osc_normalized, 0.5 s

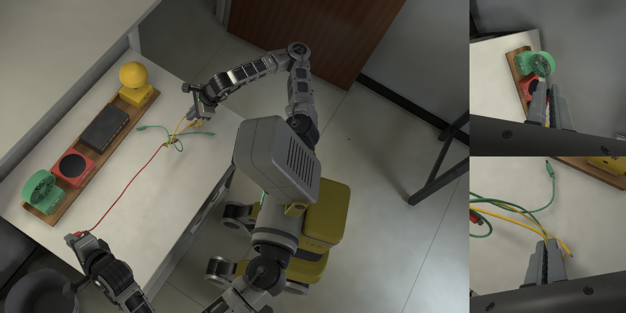R 409 -273 121, 40 19 -90, 43 -90 0, 3. L 551 284 343, 76 -31 -57, 39 -47 79, 7. Base. Camera 214 473 1516, 0 -42 -91, -96 -27 12

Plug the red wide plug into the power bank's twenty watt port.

[0.047, -0.248, 0.067, 0.011, -0.012, -0.159, 0.91, 0.084, 0.246, -0.178, 0.032, 0.188, 0.100, 1.00, 0.000, 0.000, 0.000]
